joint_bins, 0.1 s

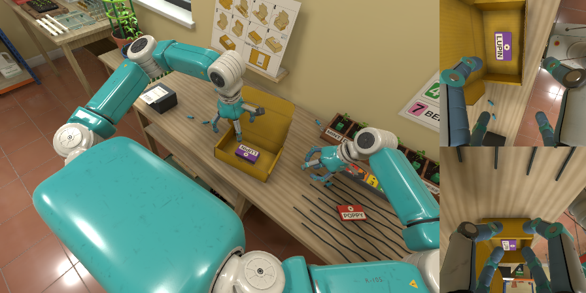R joints 82 77 -65 100 119 -78 -99, 475 -264 139, -3 42 -91, -75 59 30, 39, tips 0 -26 123, 26 0 123, 0 26 123, -26 0 123. L joints 111 33 -61 100 -80 99 -37, 397 0 239, 20 -6 -98, -64 -77 -8, 101, tips 0 57 123, 57 0 124, 0 -57 123, -57 0 123. Torso joints 313. Base. Camera -19 -229 733, 51 34 -79, 59 -81 3

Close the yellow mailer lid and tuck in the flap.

127 127 129 129 129 130 129 80 128 128 128 128 128 128 128 128 128 128 128 128 129 128 128 126 127 129 126 192 128 124 128 125 128 128 128 132 128 131 128 128 128 128 128 128
